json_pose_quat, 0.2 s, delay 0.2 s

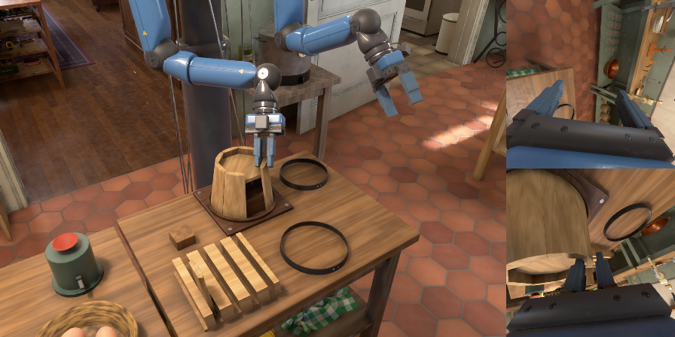R 468 -27 144, 59 -30 -75, 59 80 15, 22. L 558 303 282, 70 12 -71, 72 -5 70, 94. Base. Camera 1266 -387 743, -76 31 -58, 39 92 -1
{"right": {"position": [0.468, -0.027, 0.144], "rotation": [0.351, 0.315, 0.881, -0.042], "gripper": 0.022}, "left": {"position": [0.558, 0.303, 0.282], "rotation": [0.220, 0.652, 0.654, 0.313], "gripper": 0.094}, "base": [0.000, 0.000, 0.000]}

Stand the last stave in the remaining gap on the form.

{"right": {"position": [0.467, -0.031, 0.177], "rotation": [0.347, 0.311, 0.884, -0.041]}}
